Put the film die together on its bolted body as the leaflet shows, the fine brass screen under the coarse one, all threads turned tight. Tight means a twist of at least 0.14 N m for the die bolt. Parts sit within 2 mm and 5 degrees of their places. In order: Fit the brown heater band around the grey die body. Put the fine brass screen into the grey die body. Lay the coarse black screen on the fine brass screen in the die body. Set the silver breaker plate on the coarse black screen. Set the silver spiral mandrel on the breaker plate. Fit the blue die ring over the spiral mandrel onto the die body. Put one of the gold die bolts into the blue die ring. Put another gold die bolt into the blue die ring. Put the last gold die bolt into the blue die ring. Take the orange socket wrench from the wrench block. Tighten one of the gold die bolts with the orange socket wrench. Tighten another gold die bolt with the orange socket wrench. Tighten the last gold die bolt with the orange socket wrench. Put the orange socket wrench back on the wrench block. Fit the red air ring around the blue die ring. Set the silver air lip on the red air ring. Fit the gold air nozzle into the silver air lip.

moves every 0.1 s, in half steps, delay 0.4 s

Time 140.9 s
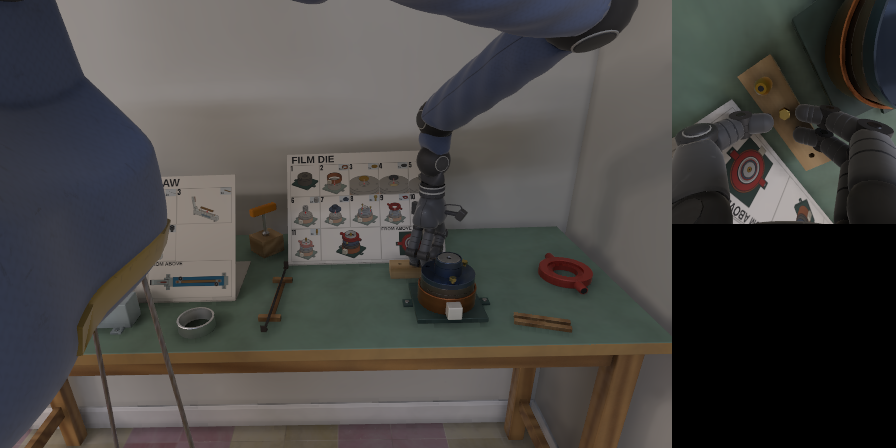C524 R553639503500600500442500419022t500477659i515522660m485522660e580495415

Rt500503500i500495500m500495500
Rt500504500i500495500m500495500
Rt500504500i500499500m500495500
Rt500501500m500495500
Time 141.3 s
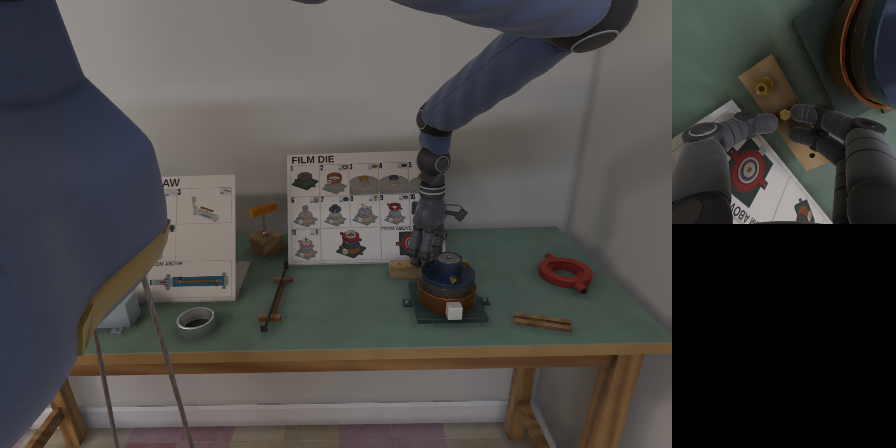C524 R553639503500600500442500419010t500482659i515515660m485515660e580495415

Rt500500499i500498499m500500499
Rt500502498i500496498m500499499
Rt500504497i500494497m500498498
Rt500506497
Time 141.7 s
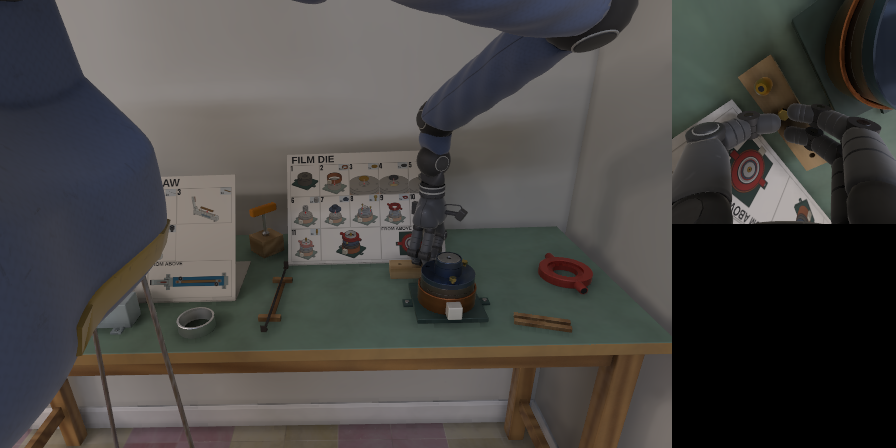C524 R553639503500600500442500419004t500485659i515513661m485509660e580495415

Ri500493497m500497498
Rm500498499
Rt500506497
hold
R498492498
R498486498
R498480500
